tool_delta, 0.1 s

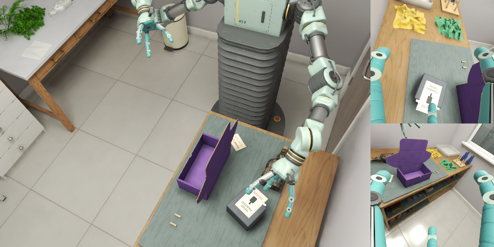R -234 898 1005, 21 37 -91, -98 15 -16, 142, tips 0 -82 147, 71 41 147, -71 41 147. L 175 1018 352, -54 63 -56, -79 -61 7, 142, tips 0 82 147, 71 -41 147, -71 -41 147. Base. Camera 1314, -9 83 55, 99 10 0

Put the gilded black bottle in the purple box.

R500500500 L500469492512496513500 B500500500
